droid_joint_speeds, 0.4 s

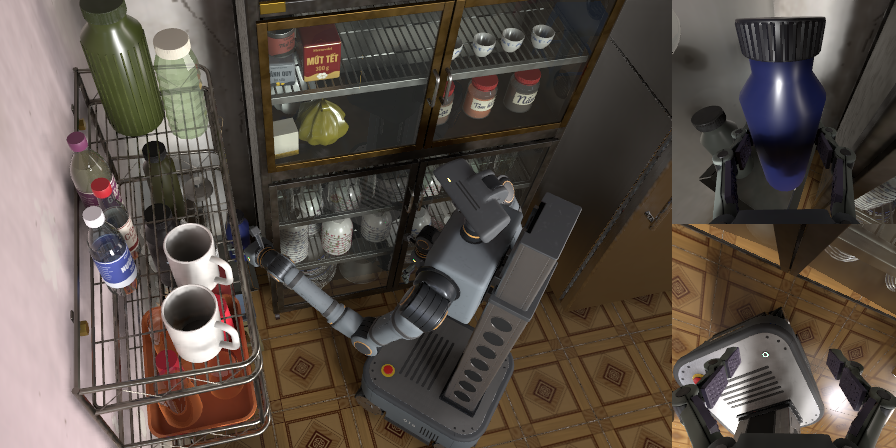R joints -41 -5 123 -4 -82 22, 214 -202 401, 0 0 -100, -42 -91 0, 106. L joints 18 3 96 24 -45 -21, 707 171 707, 91 -26 -32, -28 -96 -2, 69. Torso joints 426. Camera -85 992 2326, 28 -51 -81, -85 -52 4

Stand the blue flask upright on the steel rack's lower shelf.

[0.00, 0.00, 0.00, 0.00, 0.00, 0.00, 0.00, -0.12, -0.05, 0.76, -0.23, -0.59, 0.25, 0.44, 0.000]
